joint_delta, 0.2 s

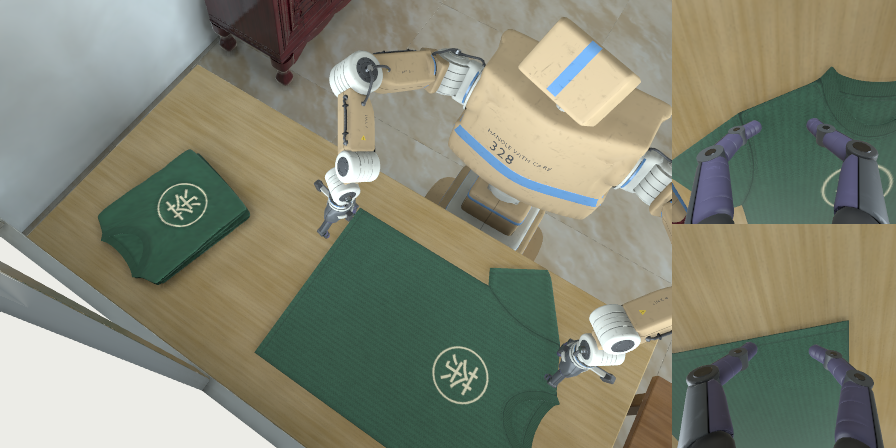R joints 126 31 -131 89 -68 26 -23, 457 -327 864, 2 -3 -100, -97 25 -3, 61, tips 0 -40 146, 0 38 146. L joints 120 31 -129 88 -66 23 -36, 453 316 830, 0 0 -100, 100 -1 0, 53, tips 0 35 146, 0 -35 147. Torso joints 382. Base. Camera 906 -40 2117, -33 -22 -92, -56 83 1

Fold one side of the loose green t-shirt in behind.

R449504530505508464440493t500504500i500496500 L488501497497510491500497t500499500i500501500 T501 B500500500
